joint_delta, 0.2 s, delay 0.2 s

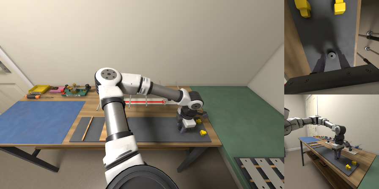R joints -27 106 99 124 81 74 -12, 570 -224 824, -1 0 -100, -99 -12 1, 38. Torso joints 568. Base. Head 0 42. Camera 254 0 1367, 74 0 -67, 0 -100 0

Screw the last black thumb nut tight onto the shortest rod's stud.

R500500500500501500500478
